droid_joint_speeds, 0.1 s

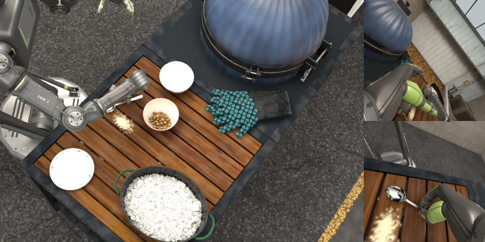R joints 57 21 -65 71 78 -91 -73, 466 -107 775, 3 -32 -95, -48 83 -30, 1, tips 15 36 124, 22 52 124, 8 53 123, -10 40 61, -21 40 55. L joints 12 14 6 140 -120 69 -104, 409 90 1114, 14 -99 -3, -99 -14 5, 96, tips 15 12 123, 21 -106 124, 4 -106 125, -13 -107 122, -28 -104 102. Torso joints 401. Camera 616 -982 2546, 5 41 -91, 99 6 8

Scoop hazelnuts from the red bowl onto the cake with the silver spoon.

[0.00, 0.00, 0.00, 0.00, 0.00, 0.00, 0.00, 1.00, 0.001, 0.014, -0.015, 0.000, 0.000, 0.000, 0.000, 0.000, 0.000, 0.001, 0.005, -0.015, 0.000, 0.000, 0.000, 0.00, 0.00, 0.00, 0.00, 0.00, 0.00, 0.00, 0.00, 0.000, 0.000, 0.000, 0.000, 0.000, 0.000, 0.000, 0.000, 0.000, 0.000, 0.000, 0.000, 0.000, 0.000, 0.000, 0.000]
